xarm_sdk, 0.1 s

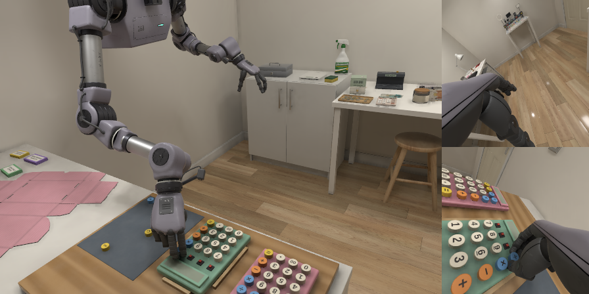R 440 -529 53, 1 -1 -100, 44 -90 2, 12, tips 15 33 124, 22 60 124, 5 59 123, -12 43 56, -28 40 51. L 327 364 202, 0 0 -100, -100 0 0, 96, tips 15 12 123, 26 -105 124, 5 -106 125, -16 -106 122, -40 -102 103. Base. Camera 800 -1012 588, -39 82 -42, 91 40 -8
right.set_servo_cartesian([440.0, -528.9, 52.5, 179.1, -0.2, 26.4])
right.set_gripper_position(104)
right.move_thumb(14.8, 33.1, 123.8)
right.move_index(21.6, 60.1, 124.4)
right.move_middle(5.0, 59.5, 123.2)
right.move_ring(-11.8, 43.0, 56.3)
right.move_little(-27.7, 39.8, 50.8)
left.set_servo_cartesian([326.8, 364.4, 201.5, -179.9, -0.1, -90.0])
left.set_gripper_position(850)
left.move_thumb(15.0, 12.0, 123.1)
left.move_index(25.9, -105.4, 124.4)
left.move_middle(5.0, -106.2, 125.3)
left.move_ring(-16.1, -106.3, 121.7)
left.move_little(-39.7, -102.0, 103.2)
base.move(0.0, 0.0, 0.0)

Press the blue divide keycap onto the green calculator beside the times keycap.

right.set_servo_cartesian([438.0, -527.3, 48.5, 179.5, -0.1, 26.3])
right.set_gripper_position(2)
right.move_thumb(15.8, 40.6, 121.3)
right.move_index(21.1, 56.1, 123.4)
right.move_middle(5.0, 56.0, 122.2)
right.move_ring(-11.7, 43.0, 56.3)
right.move_little(-27.7, 39.8, 50.7)
left.set_servo_cartesian([325.4, 365.7, 202.0, -180.0, 0.0, -90.0])
base.move(-0.1, 0.0, 0.0)
